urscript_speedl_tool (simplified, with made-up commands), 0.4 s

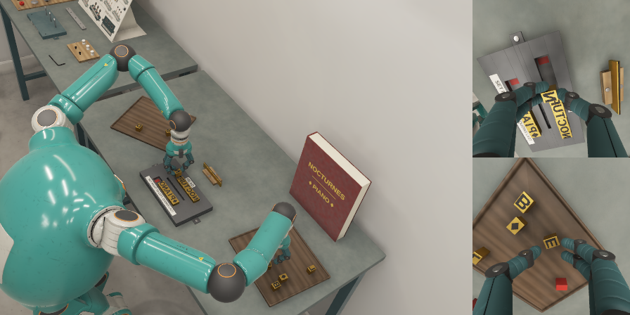R 269 1287 821, 0 100 -1, -98 0 19, 30, tips 0 -24 145, 12 23 147, -12 23 147. L -55 1275 1166, 0 100 0, 96 0 26, 15, tips 0 17 145, 12 -12 144, -12 -19 147. Base. Camera 1336, 9 71 70, 99 -12 0

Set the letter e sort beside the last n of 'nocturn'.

right: speedl(in_tool([0.001, 0.002, 0.029, 0.00, 0.00, 0.00]), a=5)
right: rq_move(193)
right: set_thumb([0.000, 0.000, 0.000])
right: set_index([0.000, 0.000, 0.000])
right: set_middle([0.000, 0.000, 0.000])
left: speedl(in_tool([-0.004, 0.003, 0.039, 0.00, 0.00, -0.02]), a=5)
left: rq_move(255)
left: set_thumb([0.000, 0.000, 0.000])
left: set_index([0.000, 0.000, 0.000])
left: set_middle([0.000, 0.003, -0.002])
set_base([0.000, 0.000, 0.000])
